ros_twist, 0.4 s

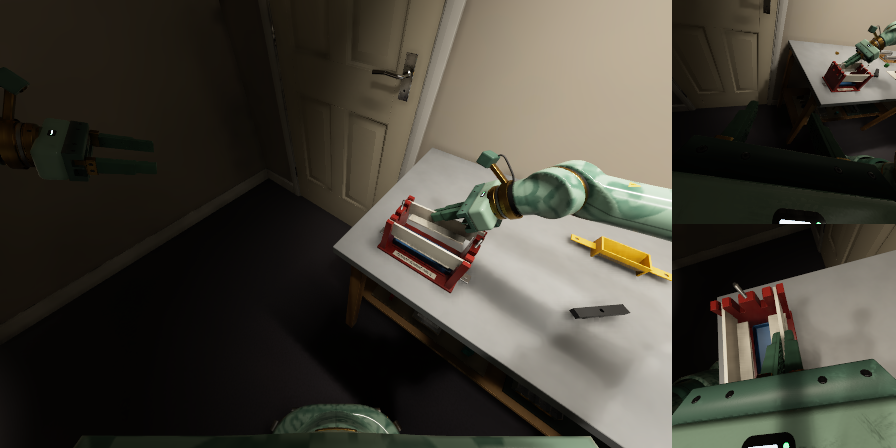R 529 -239 102, 43 52 -74, 77 -64 0, 4. L 539 350 251, 47 -77 -44, -86 -52 -1, 70. Base. Head 0 50. Camera 177 0 488, 64 0 -77, 0 -100 0

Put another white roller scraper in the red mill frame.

right_twist: {linear: {x: -0.005, y: -0.005, z: -0.018}, angular: {x: 0.10, y: -0.08, z: 0.00}}
right_gripper: {position: 0.000}
left_twist: {linear: {x: 0.000, y: 0.000, z: 0.000}, angular: {x: 0.00, y: 0.00, z: 0.00}}
left_gripper: {position: 0.070}
cmd_vel: {linear: {x: 0.000, y: 0.000}, angular: {z: 0.000}}
head: {pan: 0.00, tilt: 0.00}
